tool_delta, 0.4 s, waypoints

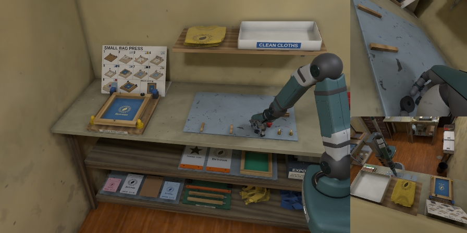R 335 1000 1255, 0 100 0, -35 0 94, 19, tips 17 23 106, 17 71 107, 6 43 74. Base. Camera 1004, -4 57 82, 100 7 0

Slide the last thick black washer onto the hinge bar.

R500499503500500500492t501505500i501494500m500500500 B500500500
